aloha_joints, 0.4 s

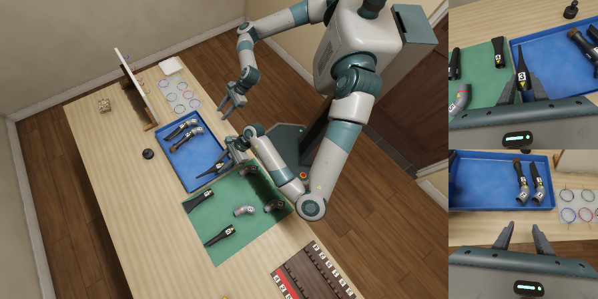R joints 61 9 -86 112 -149 88 69, 547 136 85, 49 27 -83, 49 -87 1, 51. L joints 15 58 -32 133 20 -95 -101, 523 430 75, 52 33 -79, 52 -85 0, 36. Torso joints 749. Camera 449 768 995, 6 -42 -90, -99 -12 -1
[0.262, 1.008, -0.557, 2.313, 0.341, -1.662, -1.771, 0.28, 1.069, 0.149, -1.501, 1.959, -2.607, 1.532, 1.196, 0.39, 0.749]

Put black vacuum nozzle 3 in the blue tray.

[0.375, 0.773, -0.703, 2.239, 0.195, -1.766, -1.810, 0.00, 1.070, 0.147, -1.501, 1.960, -2.607, 1.534, 1.197, 0.39, 0.749]
